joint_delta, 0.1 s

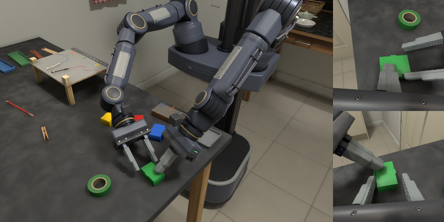R joints 2 89 28 36 16 39 91, 725 97 35, 30 81 -50, 94 -35 0, 50. L joints 2 61 -2 73 32 8 115, 719 145 40, 62 -29 -73, -42 -91 0, 0. Torso joints 497. Camera 1122 426 603, -67 -44 -59, -57 82 2

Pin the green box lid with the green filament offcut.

R498502500497500500501500 L499503498498500502502501
